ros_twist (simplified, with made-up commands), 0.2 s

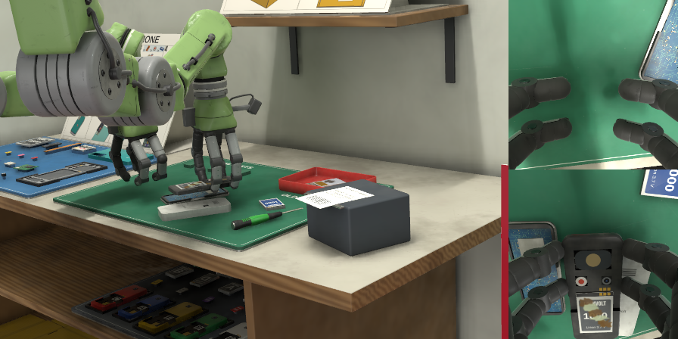R 523 31 872, 0 -1 -100, -40 -91 1, 44, tips 18 -30 146, 18 30 146, -18 30 146, -18 -29 146. L 476 191 857, 5 -1 -100, -19 -98 1, 34, tips 18 25 130, 18 -24 130, -18 -25 130, -18 25 130. Base. Camera -464 -1050 1245, 69 69 -24, 69 -72 -7

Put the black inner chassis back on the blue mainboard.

right_twist: {linear: {x: 0.041, y: 0.089, z: -0.036}, angular: {x: -0.02, y: 0.03, z: -0.06}}
right_gripper: {position: 0.028}
right_thumb: {thumb_x: 0.000, thumb_y: 0.000, thumb_z: 0.000}
right_index: {index_x: 0.000, index_y: 0.000, index_z: 0.000}
right_middle: {middle_x: 0.000, middle_y: 0.000, middle_z: 0.000}
right_ring: {ring_x: 0.000, ring_y: 0.000, ring_z: 0.000}
left_twist: {linear: {x: -0.052, y: 0.076, z: -0.004}, angular: {x: 0.04, y: 0.13, z: 0.20}}
left_gripper: {position: 0.035}
left_thumb: {thumb_x: 0.000, thumb_y: 0.000, thumb_z: 0.000}
left_index: {index_x: 0.000, index_y: 0.000, index_z: 0.000}
left_middle: {middle_x: 0.000, middle_y: 0.000, middle_z: 0.000}
left_ring: {ring_x: 0.000, ring_y: 0.000, ring_z: 0.000}
cmd_vel: {linear: {x: 0.000, y: 0.000}, angular: {z: 0.00}}
